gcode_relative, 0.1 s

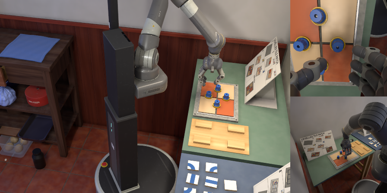R 453 -67 135, 1 0 -100, -80 60 -1, 45, tips 0 -35 176, 30 33 178, 0 33 178, -30 33 178. Base. Camera -595 -1476 1390, 31 71 -63, 92 -40 1

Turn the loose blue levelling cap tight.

G91 G1 X-4.4 Y2.5 Z13.4 A0.0 B-0.3 C5.1 S44.7
